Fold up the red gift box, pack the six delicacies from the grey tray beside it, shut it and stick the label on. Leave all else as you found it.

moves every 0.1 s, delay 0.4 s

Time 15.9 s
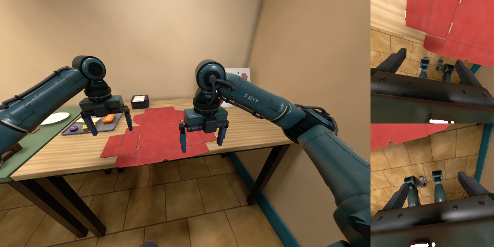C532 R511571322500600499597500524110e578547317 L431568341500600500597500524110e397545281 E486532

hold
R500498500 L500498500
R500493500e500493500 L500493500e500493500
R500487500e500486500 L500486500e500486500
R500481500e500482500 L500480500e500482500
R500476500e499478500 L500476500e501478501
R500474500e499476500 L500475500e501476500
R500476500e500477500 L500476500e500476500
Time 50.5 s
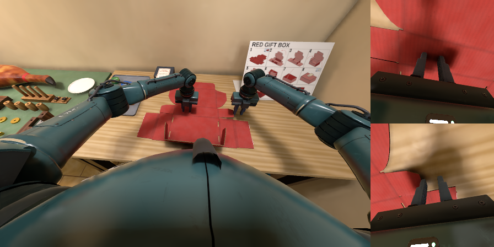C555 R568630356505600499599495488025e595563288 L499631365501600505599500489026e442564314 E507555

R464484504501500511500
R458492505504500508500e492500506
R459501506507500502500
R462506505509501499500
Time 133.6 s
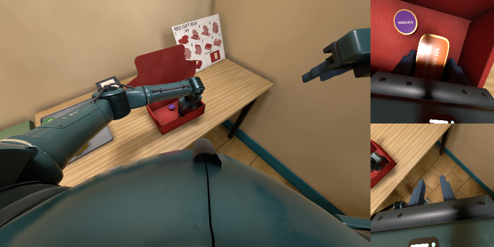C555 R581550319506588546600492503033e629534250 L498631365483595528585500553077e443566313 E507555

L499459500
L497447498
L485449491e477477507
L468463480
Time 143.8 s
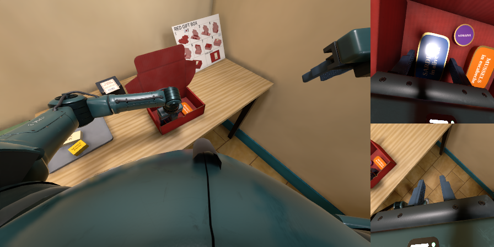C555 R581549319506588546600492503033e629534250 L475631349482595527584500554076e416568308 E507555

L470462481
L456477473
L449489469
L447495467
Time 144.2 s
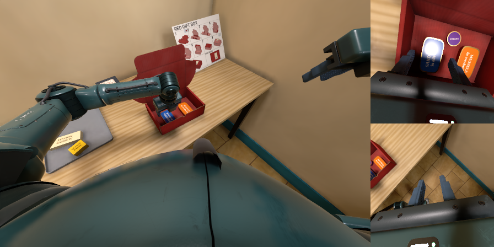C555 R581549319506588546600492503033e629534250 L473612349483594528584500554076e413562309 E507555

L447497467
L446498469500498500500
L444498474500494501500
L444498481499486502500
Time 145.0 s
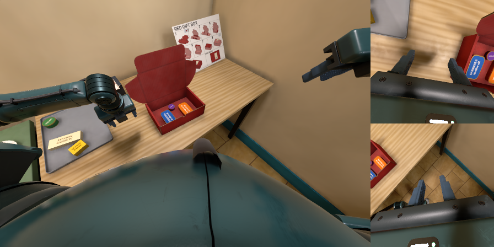C555 R581549319506588546600492503033e629534250 L431602325480594527580500559076e375549281 E507555

L444500497501467504500
L445500497501467504500
L445500497501467503500
L445500496501467503500
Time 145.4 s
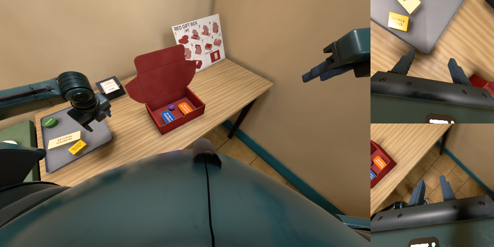C555 R581549319506588546600492503033e629534250 L406602322467593515546502589076e368543267 E507555

L446500496501467503500
L453500497501471503500
L464499498500478503500
L478499498500486502500
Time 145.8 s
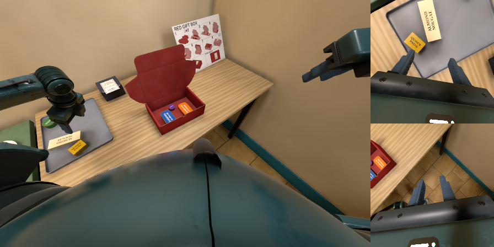C555 R581549319506588546600492503033e629534250 L382602321460591497497502600076e366539260 E507555

L491500500
L498500500
L500500500
hold
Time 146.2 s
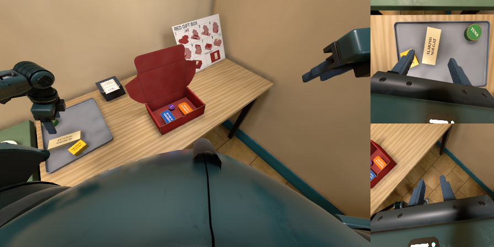C555 R581549319506588546600492503033e629534250 L364602319460590482459501591076e365538259 E507555

L497509498
L491526493500501500500
L486538490500502500500
L485542491
L489538494
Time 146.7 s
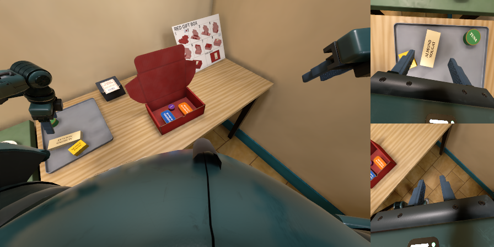C555 R581549319506588546600492503033e629534250 L363602319461590481457500590076e365538259 E507555

L495531497
L499525499
L501524500
L500519500e502504508
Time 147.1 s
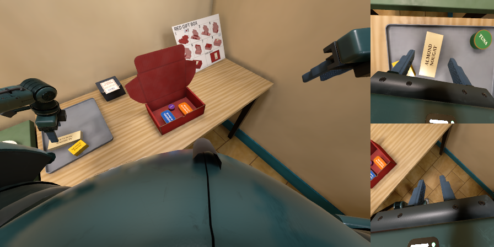C555 R581549319506588546600492503033e629534250 L358616316460590481458500591076e365539258 E507555

L501509500
hold
L500503500
hold
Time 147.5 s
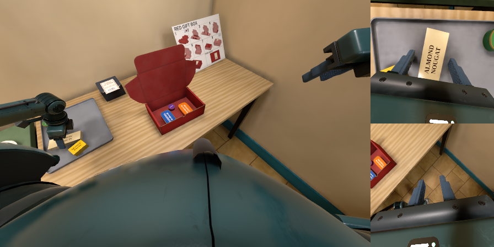C555 R581549319506588546600492503033e629534250 L356629315460590482458500591076e366543261 E507555

L500503500500500500464
hold
hold
hold
hold
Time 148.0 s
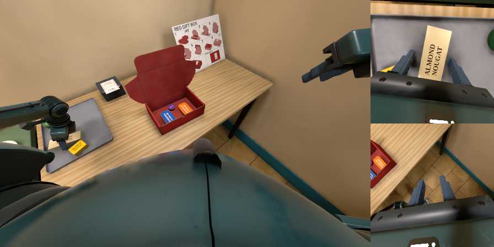C555 R581550319506588546600492503033e629534250 L356631315460590481458500591076e366543262 E507555

hold
hold
hold
L500494500
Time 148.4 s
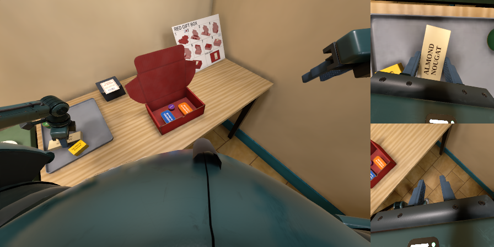C555 R581550319506588546600492503033e629534250 L356631315460590481458500591049e366543262 E507555

L500479500
L501459500
L506445500
L516446502500505500500
L528458504500515500500
L540474505500524500500
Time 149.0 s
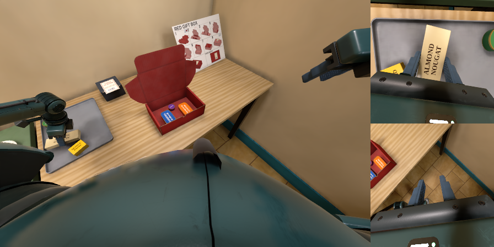C555 R581550319506588546600492503033e629534249 L357625315460590482458500591049e366542261 E507555

L549486506499530500500
L556495507499533500500
L560499507500534500500
L562500507500533500500
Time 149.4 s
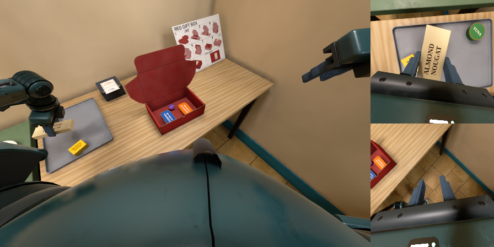C555 R581550319506588546600492503033e629534250 L366604316458590489473500596049e364536255 E507555

L563500507500533499500
L564501507500534499500
L564501506500534500500e511514531
L562500509500532500500e516516535
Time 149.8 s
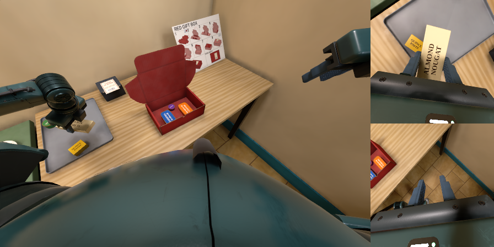C555 R581550319506588546600492503033e629534250 L390602319457590510522500598049e365537258 E507555

L561500515500530500500e520518538
L559502519499523499500
L557502526
L554503531
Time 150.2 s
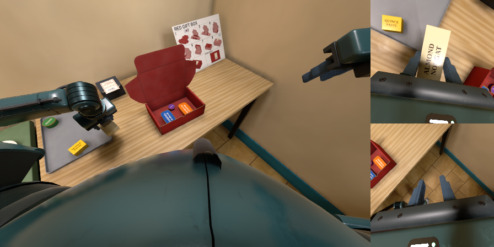C555 R581549319506588546600492503033e629534250 L418602322467590530567500574049e369544269 E507555

L551504535500500500500
L550503537e548510538
L549503538e550505534
L544503534e545503526
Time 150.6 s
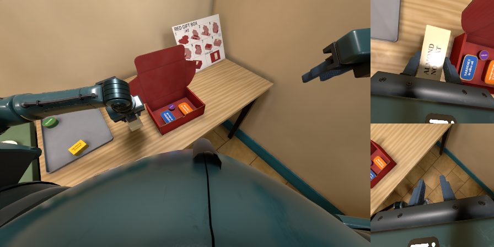C555 R581550319506588546600492503033e629534250 L443603332476590536584500554049e381553288 E507555

L534502526
L520501516
L508501507
L501500502
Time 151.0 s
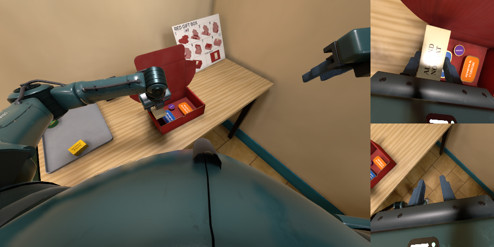C555 R581549319506588546600492503033e629534250 L464604348476590536584501554049e403558306 E507555

hold
hold
hold
L499512500
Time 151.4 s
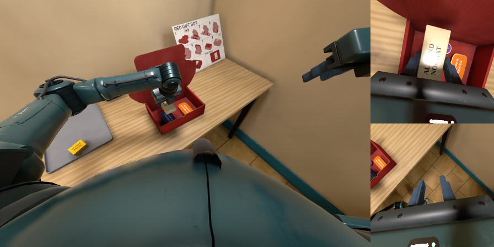C555 R581549319506588546600492503033e629534250 L472605353476590537584500554049e414559311 E507555

L499524500
L499530499
L500528500
L500524500
L500519499e501505498
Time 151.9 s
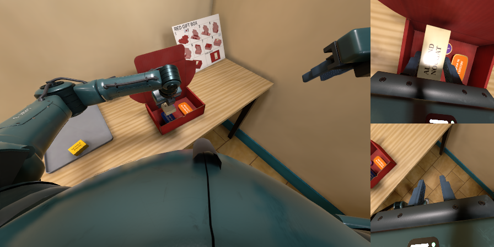C555 R581549319506588546600492503033e629534250 L472609354476590536584500554049e414560310 E507555

L500516500
L500515500
L500510499
hold
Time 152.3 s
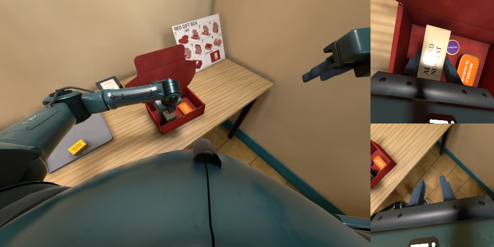C555 R581549319506588546600492503033e629534250 L472620354476590537584500554049e414565308 E507555

hold
L500502500499501500521
hold
hold
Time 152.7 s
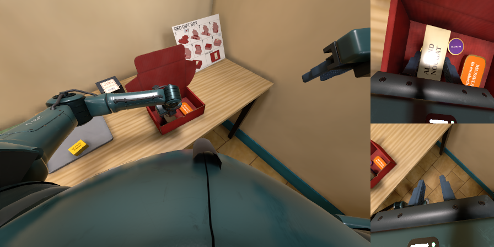C555 R581549319506588546600492503033e629534250 L472625354476590537584500554049e415567308 E507555

hold
L500502499500500500500
hold
L500499499
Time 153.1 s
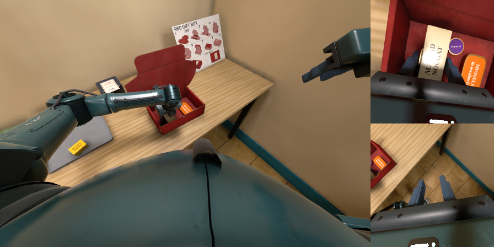C555 R581549319506588546600492503033e629534250 L472625354476590537584500554062e415567308 E507555

L500485500499500500500
L498468500
L491456494
L481454485e476478498
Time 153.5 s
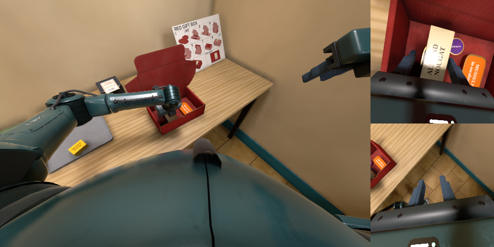C555 R581549319506588546600492503033e629534250 L472625354476590538584500554070e415567308 E507555

L466467474
L455483466
L450493462
L448496461
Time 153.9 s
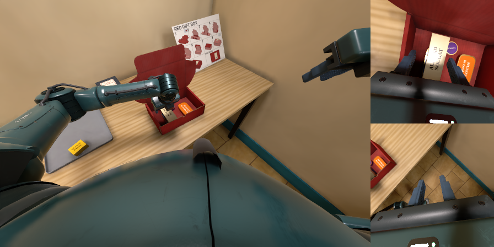C555 R581549319506588546600492503033e629534250 L469611351477590537584500554070e412563308 E507555

L447497463
L446498467500498500500
L441498479500492500500
L437499492499487501500
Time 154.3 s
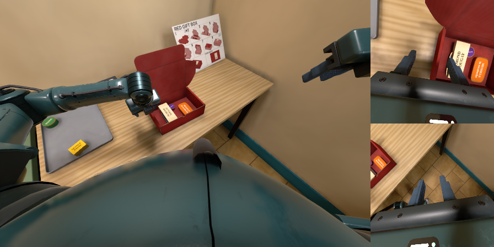C555 R581549319506588546600492503033e629534250 L450603337477590537585500553070e393557299 E507555

L436500503499483501500
L435500510500481500500
L436500511500481500500
L436500511500481500500
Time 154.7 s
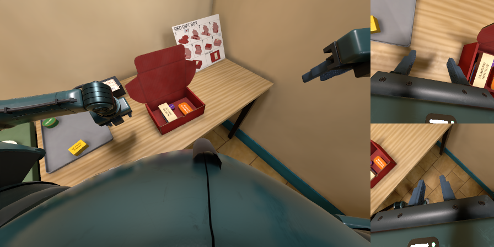C555 R581549319506588546600492503033e629534250 L426602326474590536580499560070e373549278 E507555

L436500512500481501500
L436500511500482501500
L437499511500482500500
L437499511500481500500
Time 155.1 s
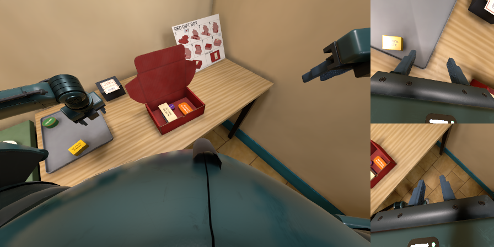C555 R581549319506588546600492503033e629534250 L398602329465590527561500579070e366540263 E507555

L438500511500481501500
L438500511500482501500
L439500512500482501500
L441500511500482500500e506508522
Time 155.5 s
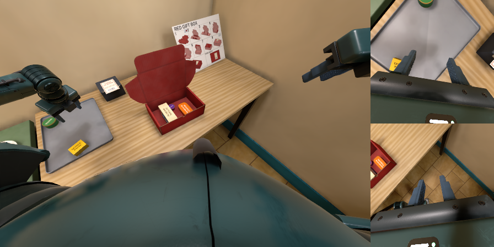C555 R581549319506588546600492503033e629534250 L370602334460590516536500593070e365537258 E507555

L452500509501485500500e507506521
L466499507501490501500e506504518
L483500504500495501500
hold
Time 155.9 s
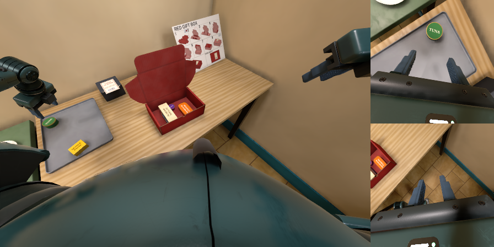C555 R581549319506588546600492503033e629534250 L343602339457590503509501600070e366540262 E507555

hold
hold
L493518499500500501514
L486535499
